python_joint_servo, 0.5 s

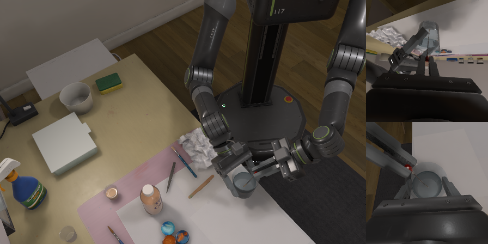R joints 23 21 89 42 -68 -26, 647 -254 799, 62 38 -68, 52 -85 0, 76. L joints 65 -17 30 48 -66 111, 642 -224 866, 5 -80 -60, 100 6 0, 9. Torso joints 641. Camera 1043 -422 1709, -58 0 -81, 8 100 -6
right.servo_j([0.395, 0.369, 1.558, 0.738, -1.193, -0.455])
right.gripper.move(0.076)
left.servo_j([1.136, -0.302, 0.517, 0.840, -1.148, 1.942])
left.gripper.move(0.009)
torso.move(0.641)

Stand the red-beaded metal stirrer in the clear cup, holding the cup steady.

right.gripper.move(0.073)
left.servo_j([1.138, -0.302, 0.479, 0.852, -1.125, 1.914])
left.gripper.move(0.020)
